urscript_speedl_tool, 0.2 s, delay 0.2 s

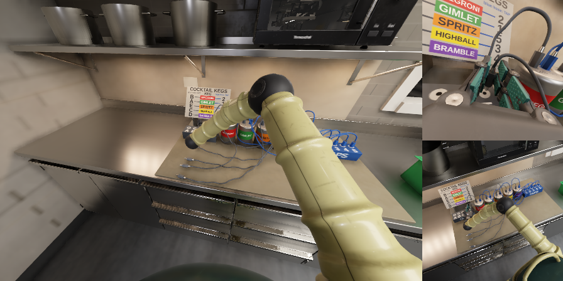R 11 467 821, 48 1 88, 88 1 -48, 18. Base. Camera 603, 0 60 80, 100 0 0

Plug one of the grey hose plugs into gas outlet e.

speedl(in_tool([0.000, -0.005, -0.003, 0.00, 0.00, 0.00]), a=5)
rq_move(255)
set_base([0.000, 0.000, 0.00])
